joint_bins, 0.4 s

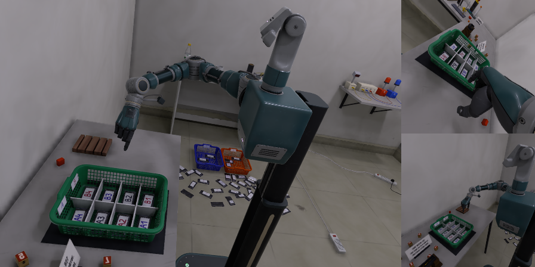R joints 81 55 -92 103 107 -53 -53, 500 -109 164, 10 -1 -100, 0 100 -1, 46, tips 15 5 124, 15 88 126, 6 44 74, -10 41 66, -21 39 60. Torso joints 764. Base. Camera 371 823 784, -13 -86 -49, -98 4 21

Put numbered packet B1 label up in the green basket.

done
